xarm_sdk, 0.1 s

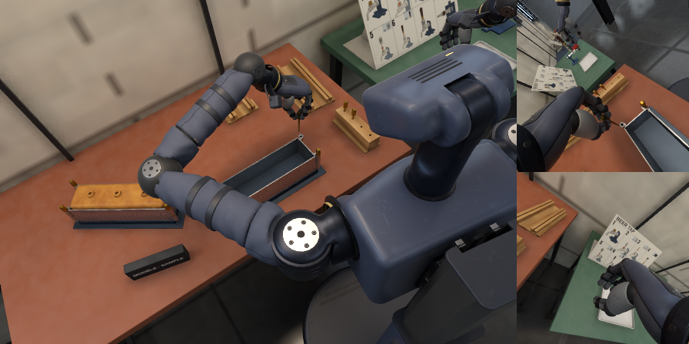R 445 -399 213, 0 0 -100, 100 0 0, 21, tips 15 29 124, 21 65 125, 4 65 125, -13 65 122, -27 67 109. L 460 55 179, 0 0 -100, 0 100 0, 2, tips 15 -38 124, 24 -54 125, 5 -56 125, -10 -42 56, -22 -42 51. Base. Camera -178 318 946, 55 -10 -83, -37 -92 -13
right.set_servo_cartesian([445.1, -398.9, 212.5, -179.9, -0.1, 89.9])
right.set_gripper_position(185)
right.move_thumb(15.1, 29.2, 124.0)
right.move_index(21.1, 65.2, 125.0)
right.move_middle(4.2, 64.9, 124.8)
right.move_ring(-13.0, 64.8, 121.6)
right.move_little(-27.5, 67.3, 109.4)
left.set_servo_cartesian([459.7, 55.2, 179.0, -179.9, 0.0, -180.0])
left.set_gripper_position(20)
left.move_thumb(15.3, -37.7, 123.8)
left.move_index(24.4, -53.5, 125.2)
left.move_middle(5.3, -56.5, 125.0)
left.move_ring(-10.0, -42.2, 56.1)
left.move_little(-21.9, -41.9, 50.7)
base.move(0.0, 0.0, 0.0)

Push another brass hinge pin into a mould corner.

right.set_servo_cartesian([445.1, -400.2, 211.8, -179.9, -0.1, 89.9])
right.set_gripper_position(187)
right.move_thumb(15.1, 29.0, 124.0)
right.move_index(21.2, 65.3, 125.0)
right.move_ring(-13.0, 64.5, 121.2)
right.move_little(-27.5, 66.7, 109.2)
left.set_servo_cartesian([459.8, 56.2, 172.0, -180.2, -0.1, -180.0])
left.set_gripper_position(0)
left.move_thumb(17.1, -52.8, 118.2)
left.move_index(22.2, -45.9, 122.3)
left.move_middle(5.6, -48.9, 121.6)
left.move_ring(-10.5, -41.7, 56.7)
left.move_little(-21.4, -41.2, 51.0)
